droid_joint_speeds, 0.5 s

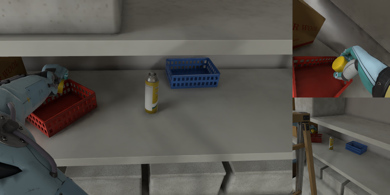R joints 20 49 -55 86 33 0 12, 603 -758 154, 9 -49 -86, 8 -86 50, 48, tips 16 10 124, 21 72 126, 4 73 125, -12 73 122, -28 68 109. Torso joints 852. Camera 293 -22 617, -5 -81 -59, -100 5 1

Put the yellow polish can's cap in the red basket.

[0.03, 0.01, 0.03, -0.07, -0.04, 0.09, -0.03, 0.66, 0.000, 0.000, 0.000, 0.000, 0.000, 0.000, 0.000, 0.000, 0.000, 0.000, 0.000, 0.000, 0.000, 0.000, 0.000, 0.000]
